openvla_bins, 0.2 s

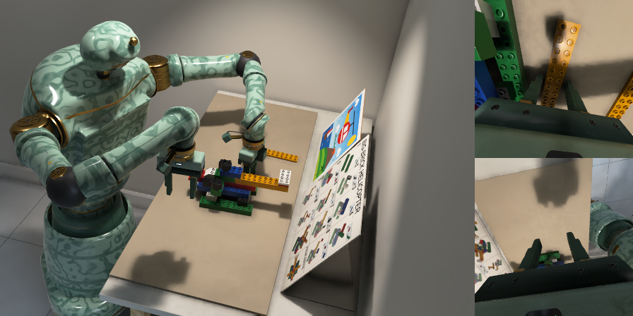R -145 86 1336, -6 80 59, -98 -16 10, 50. L 40 55 1697, -7 80 60, 41 -53 75, 43. Base. Camera 1084, 7 -80 -60

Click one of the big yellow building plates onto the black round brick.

128 128 128 128 128 128 117 128 128 128 128 128 128 7 128 128 128
